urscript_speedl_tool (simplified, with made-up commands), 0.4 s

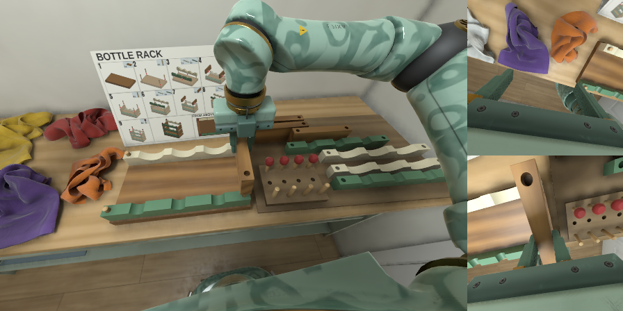R 19 287 246, 0 100 1, 99 0 10, 26. L -516 175 169, 0 100 0, 98 0 20, 110. Base. Camera 445, 0 80 61, 100 0 0

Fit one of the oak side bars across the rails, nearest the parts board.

right: speedl(in_tool([-0.005, -0.003, 0.025, 0.00, 0.00, -0.04]), a=5)
right: rq_move(255)
left: speedl(in_tool([0.000, 0.000, 0.000, 0.00, 0.00, 0.00]), a=5)
left: rq_move(0)
set_base([0.000, 0.000, 0.000])
